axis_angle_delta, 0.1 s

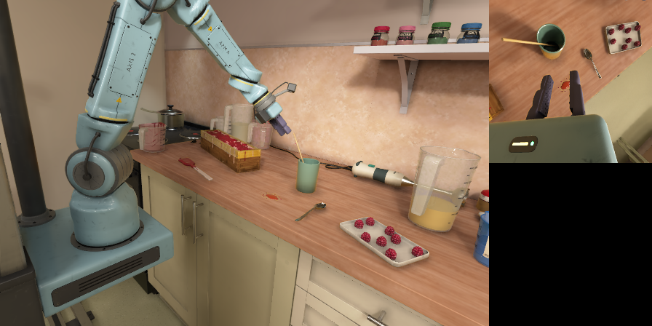R 524 -183 1117, 43 -52 -74, -41 -84 35, 28. Base. Camera -147 -660 1269, 69 66 -31, 70 -71 5

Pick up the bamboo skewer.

position: 3.8 2.2 -0.8; rotation: -0.42 0.02 0.91 14.9
base: 0.0 0.0 0.0
